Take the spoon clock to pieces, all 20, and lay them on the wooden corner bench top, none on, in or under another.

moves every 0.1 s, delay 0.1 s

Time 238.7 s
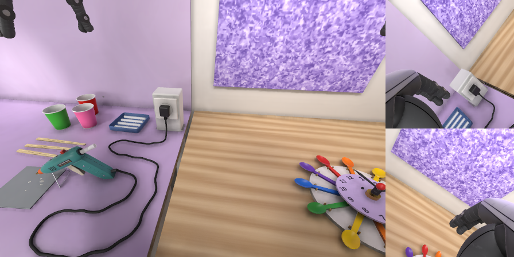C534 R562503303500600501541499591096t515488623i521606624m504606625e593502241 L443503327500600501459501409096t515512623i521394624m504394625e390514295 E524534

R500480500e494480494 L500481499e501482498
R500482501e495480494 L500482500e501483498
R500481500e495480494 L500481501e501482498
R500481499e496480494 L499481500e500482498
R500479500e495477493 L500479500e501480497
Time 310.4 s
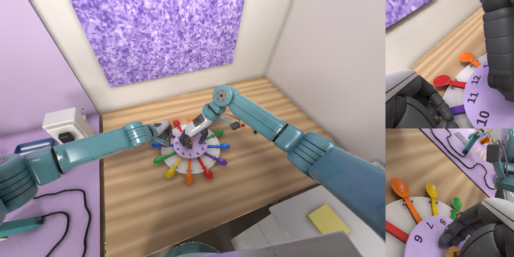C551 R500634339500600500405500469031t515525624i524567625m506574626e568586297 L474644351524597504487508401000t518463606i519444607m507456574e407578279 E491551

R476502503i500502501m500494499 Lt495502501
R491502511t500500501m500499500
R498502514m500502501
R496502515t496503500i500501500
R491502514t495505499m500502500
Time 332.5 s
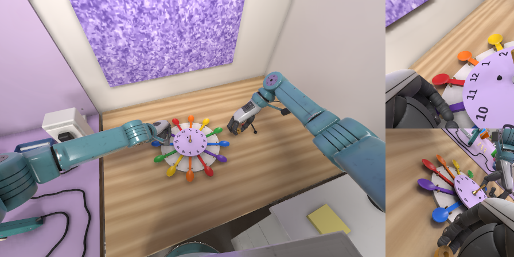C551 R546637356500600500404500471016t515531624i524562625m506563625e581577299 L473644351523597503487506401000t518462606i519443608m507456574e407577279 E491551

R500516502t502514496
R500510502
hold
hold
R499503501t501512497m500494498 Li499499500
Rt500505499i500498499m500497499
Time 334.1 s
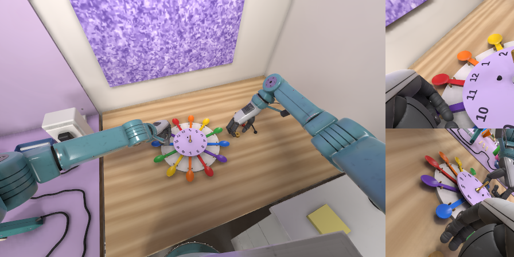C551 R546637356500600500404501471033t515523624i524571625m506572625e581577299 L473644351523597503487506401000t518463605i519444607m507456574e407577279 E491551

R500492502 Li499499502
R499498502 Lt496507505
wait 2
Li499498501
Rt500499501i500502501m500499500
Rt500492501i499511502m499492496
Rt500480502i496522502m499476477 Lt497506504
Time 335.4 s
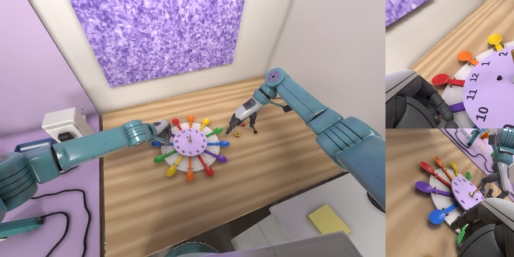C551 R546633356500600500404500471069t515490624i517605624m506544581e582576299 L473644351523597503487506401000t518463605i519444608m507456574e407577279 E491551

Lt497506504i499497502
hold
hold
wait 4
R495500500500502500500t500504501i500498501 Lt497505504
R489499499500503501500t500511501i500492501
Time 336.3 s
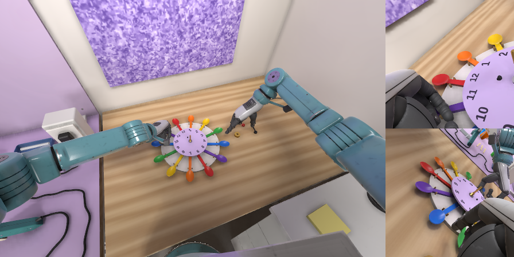C551 R546633356500600500404500471070t515488623i515604624m507543575e582576299 L473644351523597503487507401000t518463605i519444608m507456574e407577279 E491551

R483498498499505501500t500515501i499488501
R477497497499507500500t500513496i500488496
R471496495500508500500t500511490i500489491e503506494
R467495494500509500500t501512483i501489484e502506495
R466495494499509501500t501510486i501489486
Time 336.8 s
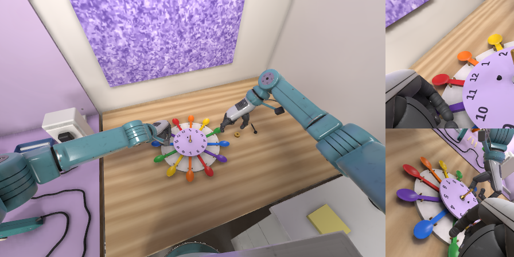C551 R536631354500600500402500481043t515507620i515586621m507543575e583580297 L473644351524597504487507401000t518462605i519444608m507456574e407577279 E491551

R466496494499509501500t501511492i501490492
R466495495500509501500t501511497i501490497
R466495494500509500500t501511499i501495499
R466495494500509500500i501495500
R467495494500509501500i500495500 Li499497502
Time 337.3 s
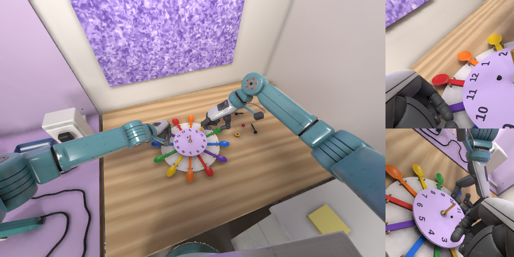C551 R519627350500600500400500497017t517525606i517570607m507543575e581583295 L473644351524597504487507401000t518462605i519443608m507456574e407577279 E491551

R467495494500509501500t500499500i499500500
R467496494500509500500t499496499i500497499m500500498
R469498495500509500500t500498500i500498500m500500499
R473501496500508501500t500499500i500499500 Lt497506505
R480508497499505501500t500503500i500499500m500500499
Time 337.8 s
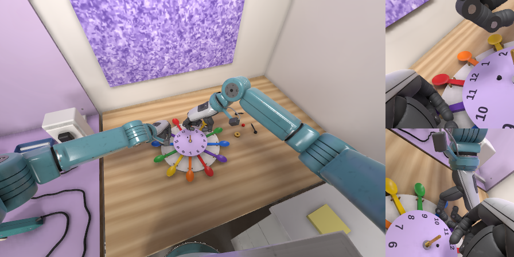C551 R501624346500600500401499514014t517526606i517566607m507543574e575586295 L473644351524597504487507401000t518462605i519443608m507456574e407577279 E491551

R487514499500503500500t500502500i500500501m500500501
R494517501i500498500m500501500
R498518501t500501500i500499500m500501501
R500520502i500500499
R500522502i500501500
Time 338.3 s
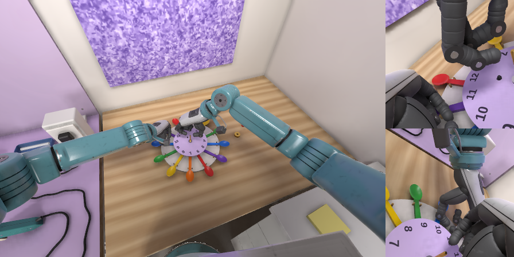C551 R495630345499600500402499520011t517528606i518564608m507544574e571589294 L473644351524597503487507401000t518462605i519443608m507456574e407577279 E491551

R500520502
R500517502
R500513502 Lt497507505
R500509501
hold
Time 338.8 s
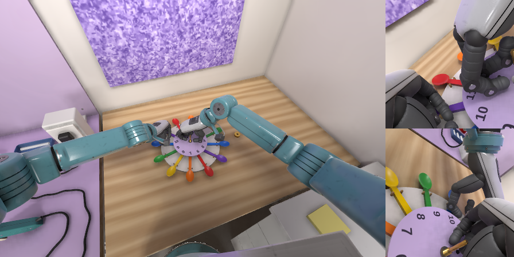C551 R496639345499600500402499520011t517529606i518565608m507544574e569591292 L473644351524597503487507401000t518462605i519443608m507456574e407577279 E491551

R500504501i500500501 Li499497503
R500504502499500500500t501500501
Lt497507506
hold
R500504501t500505501i500496501
Rt500505500 Lt496507505i499497502
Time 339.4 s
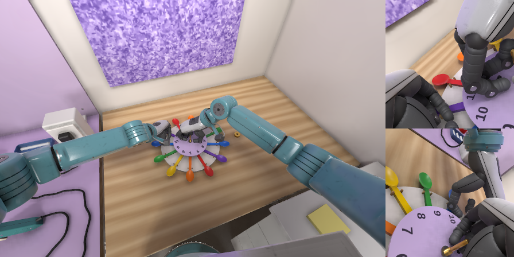C551 R495639345499600500402499520011t517529606i518565607m507544574e569591292 L473644351524597504487507401000t518462606i518443608m507456574e407577279 E491551

Ri500495500
Ri500495500
Rt500497500 Lt496508505
Ri500495500
Rt501500500i500499500
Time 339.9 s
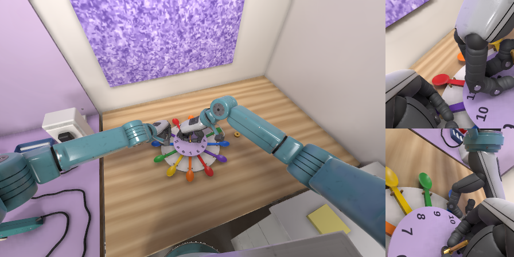C551 R495639345498600500402498520004t517532606i518559608m507544574e569591292 L473644351524597504487507401000t518462606i518443608m507456574e407577279 E491551

Rt500504499i500499499m500500498
Rt501506498i501497498m500500497 Li499497501
Rm500500497
R500503502t501505498i501494498m500500497
R500501501m500500497
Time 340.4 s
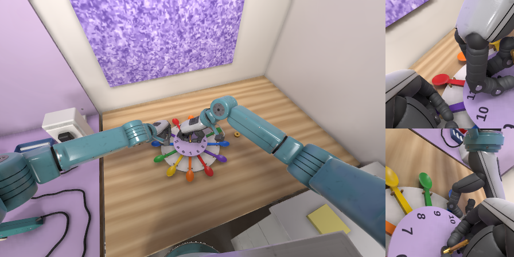C551 R495639345499600500402498520004t518533606i519559607m507544572e569591292 L473644351524597503487506401000t518462605i518443608m507456574e407577279 E491551

R500497501m500500497
R500492502
R500486502i501493496m500500497 Lt496509506
R500483502t500503498i501495497m500500497
R499481502t499501499i501497498m500500497
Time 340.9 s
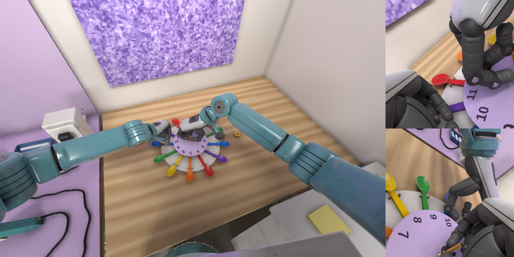C551 R495636345499600500402499520003t518533607i518558608m507544567e570590293 L473644351523597503487506401000t518462606i518443608m507456574e407577279 E491551

R500480502m500500499
R508483497500505500500m500500501 L496519497
R521489488499515500500 L497516497
R536497478499525500500 L497511497
R547505470500532500500t500502499i501496498 L497505496i499498502
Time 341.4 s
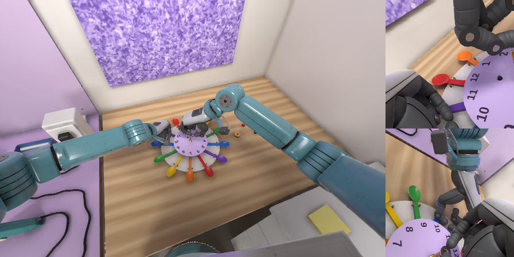C551 R500626342499600500404499529004t518533607i519559608m507544566e576590291 L473644351523597503487506401000t518463606i518443608m507456574e407577279 E491551

R553510465500536500500t500503498i501495497m500500499 L497499497t496508504
R554511464499537500500m500500498 L497494497t497508503
R554513464499537500500t500504498i501494497 L498490499i500502499
R553516466500537500500m500501498 L500488500t500501500e496491502
R545522471500531499500t500505497 L500490500t502494497i500502498e497492503
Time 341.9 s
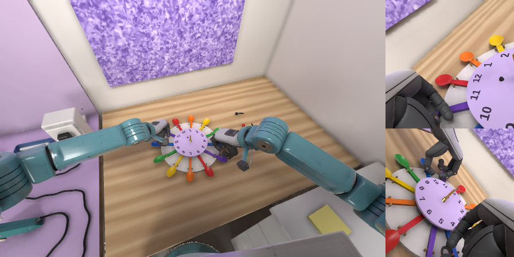C551 R526630324499600501440499580004t518533607i519558608m507544564e601594264 L472641350522597503487506401006t515470610i518442610m507456574e405576278 E491551

R532529479499522499500 Lt503493497i500501499
R518532488499513499500 Lt502494497
R507529496
R501521499 Lt501499499
R500514499
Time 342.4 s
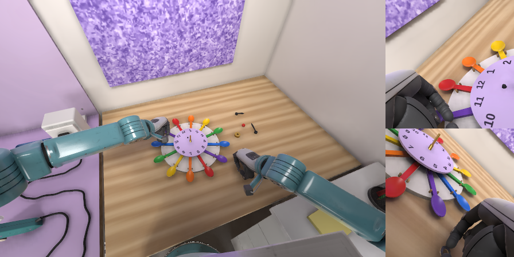C551 R541643315499600501472499596004t518533607i519558608m507545563e606595246 L472639350522597503487506401000t517463607i518443608m507456574e404574279 E491551

R500508500
R500504500
hold
hold
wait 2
Le502509495
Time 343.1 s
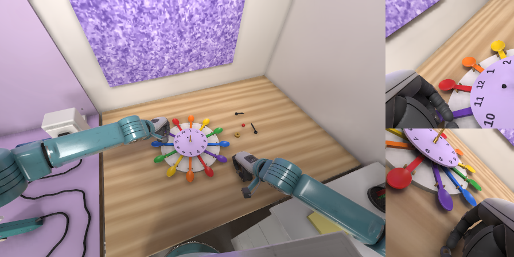C551 R541647315499600501471499596004t518533607i519559608m507545563e605596245 L472639350522597503487506401000t518463606i518443608m507456574e404574279 E491551

L501500500e504519490
Le506523487
Le507523487
L500501501e509522487
Le511522487
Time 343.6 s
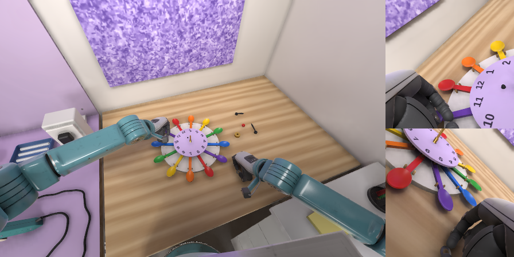C551 R541647315499600501471499596004t518533607i519559608m507545563e605596245 L472639350523597503487506401000t518463606i518443608m507456574e406582274 E491551

Le511521487
hold
hold
hold
hold
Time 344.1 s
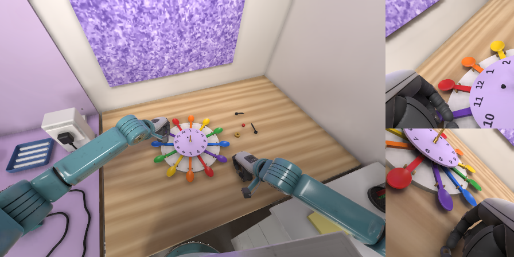C551 R541647315499600501471499596004t518533607i519559608m507545563e605596245 L473639350522597503487506401000t518463606i518443608m507456574e410590270 E491551

R500502500t500502499i500497499 L500501500499500499500t500506500i499494500
Rt500499500i500499500 L501501499t500511501i499489500
R500501500i500501500 L502501499499500499500t499516500i498484499
Rt500498500i500502500 L502502498499500499500t498513500i498487499
R500500500t500497500i500503500 L502502498499500498500t499508500
R500499500t500496500i500504500 L502501498499500498500
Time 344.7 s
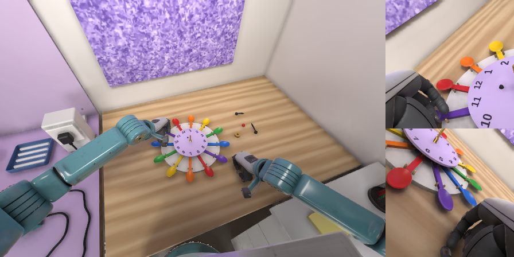C551 R541647314500600501471499596005t518532606i519559608m507545563e605596245 L473639349524597501487505401021t517478606i517427607m507456574e410590269 E491551

R500495501t499491500i498511500m500499504 L502501499i500499500
R500491501t499488501i498514500m500500506 L502502499499500499500
R500486500t499491501i498511500m500500506 L502502498499500498500
R499481501500501501500t499496500m499500506 L502501498499500498500
R491478509499504503500m499499505 L502501498499500498500
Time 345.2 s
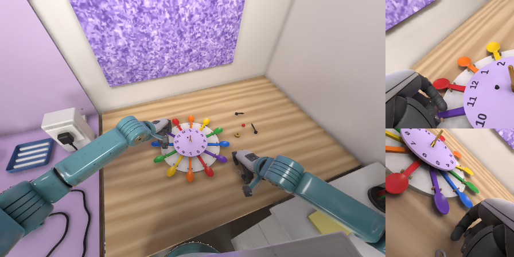C551 R541643314499600501471499596025t517519607i517574608m507545569e606596246 L474640348527596500487503401026t517481607i516424607m507456574e410590269 E491551

R482478520498508507500 L502502499
R472483531498514511500 L501502499499500499500
R464490538497517514500 L502501499499500498500
R460494542498518515500 L502501498499500498500
R461498541499518515500e452515521 L502501498499500498500
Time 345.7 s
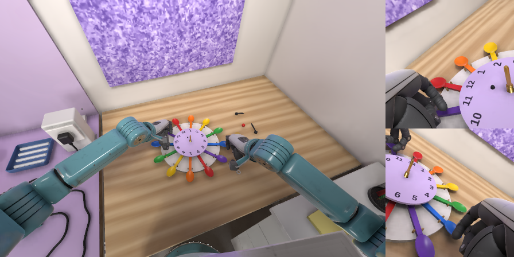C551 R529634326484599499489499599026t516518607i517575608m506544574e593603255 L475640347530596498487502401026t517481607i516424607m507456574e410590269 E491551

R469506532500515512500e463510512 L502501499
R479514522501511509500 L502501499499500499500
R489518511501506505500 L502502498499500499500
R497518504 L502501498499500498500
R500515500 L501501498499500498500
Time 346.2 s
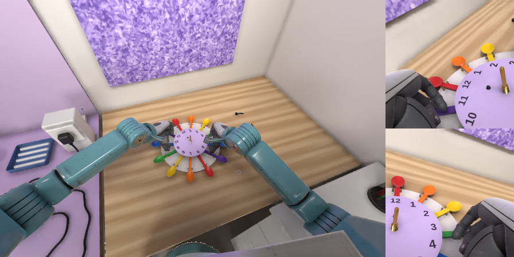C551 R515637341466594504513501599026t516518607i517575608m506544574e575608261 L476641346532595497488501401026t517481607i516424607m507456574e410591268 E491551

R501510499 L501501499
R500505499
hold
hold
hold
hold
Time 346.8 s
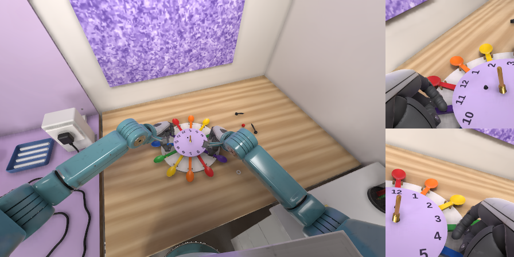C551 R514642341466594504513500599026t516518607i517575608m506544574e575609260 L477641346534594496488500401026t517481607i516424607m507456574e410591268 E491551

hold
R501499499
R501498498
hold
R500500500
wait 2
R495500501 L505500499
R491500501 L509500499
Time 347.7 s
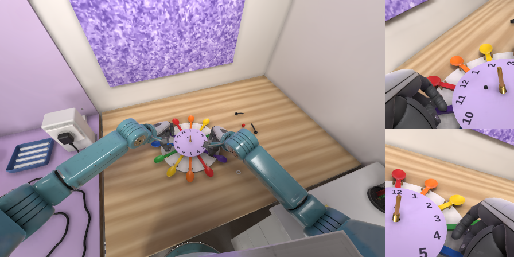C551 R515642341466594504513500599026t516518607i517575608m506544574e575609259 L477641346534594496488500401026t517481607i516424607m507456574e410591268 E491551

R491500501 L509501499
R494500501 L505501499
L503500499
R498499500 L503499500t501501500
R498496499t502500500 L503496500
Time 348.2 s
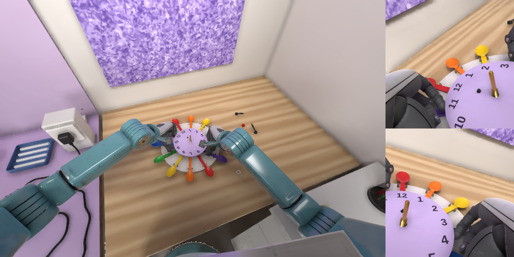C551 R512641342466594504513500599026t515519606i516576608m506544574e573609260 L480641346533594496488500401026t515481607i516424607m507456574e412592268 E491551

R498492499 L503492500
R498487500 L502486500t502500500
R498482500i500499500 L502482500i500501501
R498478500t502499500 L502478500t503500500
R496476499 L501476498
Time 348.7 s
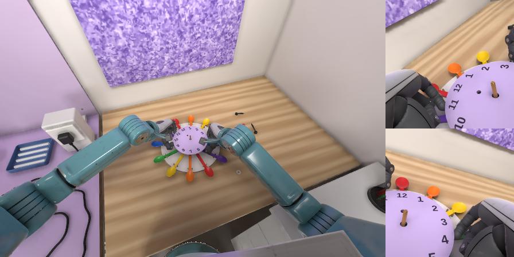C551 R512637342466594504513500599026t515519606i516576608m506544574e573609261 L480637346533594496488500401027t515482606i516424608m507456574e411591269 E491551

R489477492500499500500i500499500 L493477491i500501500
R479481484500498500500t502500500 L483480482499499499500t503500500
R467489475500497500500e483504499 L471489471499497499500
R458496469500496500500e480505496 L463497464500496500500t503500500i500501499
R454500466500495500500t503500500e485502501 L459501461500496500500
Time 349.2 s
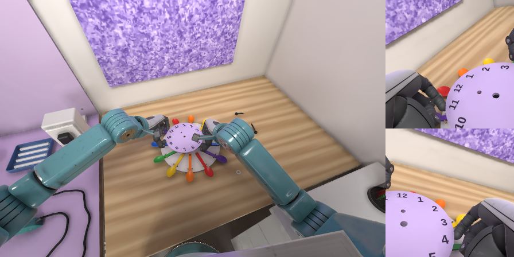C551 R504627336466594504511500599027t516518606i516576608m506544574e568609263 L472627339534594496490500401026t516482606i516424608m507456574e402589265 E491551

R454501465500495500500e490497511 L458501460500497500500
R454501464500496501500e489495516 L459502460499497500500
R454502464500496501500i500499499e480498508 L459502459499496499500t503500500
R454503465500496500500e471502498 L459503460499496499500
R455505465500495500500 L460505461500496500500
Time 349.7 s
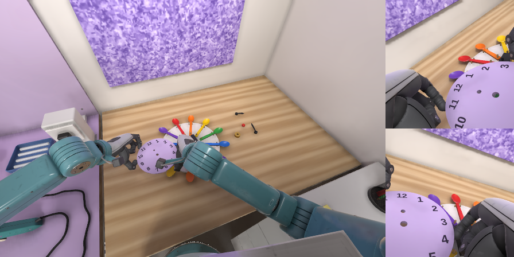C551 R482627318466594502504500600026t516518606i516576608m506544574e561609266 L449627319534594499497500400026t516482606i516425607m507456574e381584242 E491551

R460512469499496500500t503500501 L465512465500497500500
R467520475499497501500 L472520471500497500500
R478528484500498501500i500499500 L484528482
R489531492 L494532492t503500500
R496529497t503500500e503502496 L501529497
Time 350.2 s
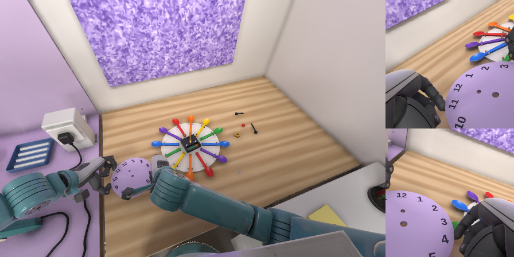C551 R464636305466594499498500600026t516518607i516576607m506544574e550611261 L432636304534594501503500400026t516482606i516425607m507456574e370573224 E491551

R498523499 L503523499
R498516499 L503516499
R497510499 L503510500t503500500
L503505500
R498502499
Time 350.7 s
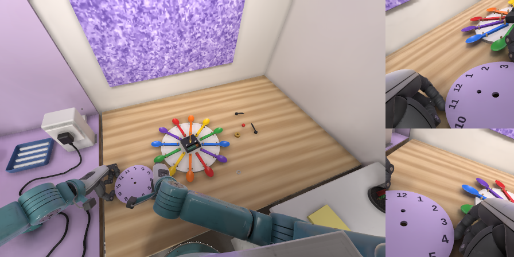C551 R464646304466594499497500600026t516518606i516576607m506544574e551611259 L431646303534594501503500400026t516482606i516425607m507456574e373578223 E491551

Ri500499501
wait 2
R501502499t501505500i500495500 L500502500t502495500i501505500
R504502499i501495500 L497502499t501495500
R507501500i501495500 L494501499
R508498500 L492499500i500505500
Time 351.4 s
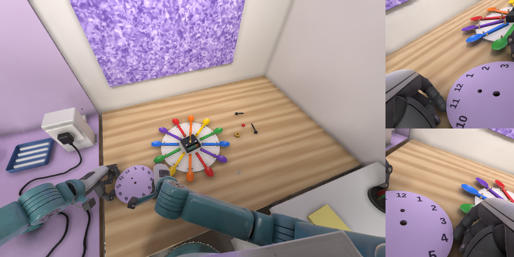C551 R464646304465594499497500600022t517521606i517572608m506544574e552612259 L431646303534594501502500400022t517479606i517428607m507456574e373578223 E491551

R506491500 L493491500i500505500
R503482500t500499500 L496481500t499499500i500505500
R501472500t500507498i502490496m500500499 L499471500t500497500i501505500
R501465502t500499500i500499500m500500501e495496510 L501465502500501500500t500496500i500505500
R507463509500498497500t500504499i500496499m501500500e497494518 L511466513500505501500t501496500i501505500
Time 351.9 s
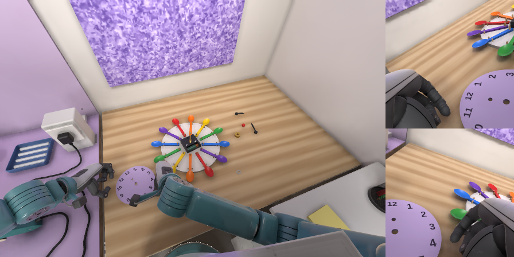C551 R467639304465594499497500600016t517525606i518567607m506544573e553611259 L428639303534594501503500400015t517475606i518435607m507456574e370572223 E491551

R515466518500496495500t500498501i499505502m500500501e501492524 L523472525500510501500t501496500i501505500
R526476529499493492500e511489528 L534484536500515502500t500497500i500505500
R534487539499491490500e520486531 L539494543501518503500t500496500i500504500
R539494544500490489500e526484531 L543499547502519503500t500496500
R540497546501490489500e528483529 L544501548502519503500t500496500
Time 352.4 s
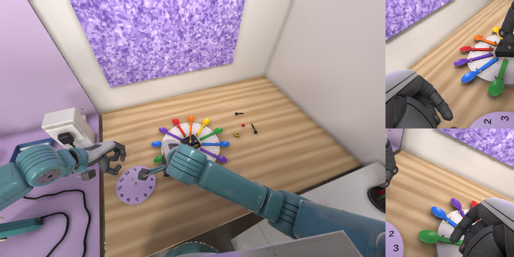C551 R477625315476597496488501599017t517525606i517569608m506544574e557607272 L441628317531595495483501402005t517469606i518442608m507456574e375577239 E491551

R540498546501490489500 L544502548502519503500t500496500
R540500545502490489500 L543503547503519503500t500496500
R536505541502490489500 L543503547503520502500t501496498i501505498m500500499
R529512534502492491500 L543503547503519502500t502486491i503514491m500500497
R515520520 L540505544504518502500t500500499i500501500m499500500
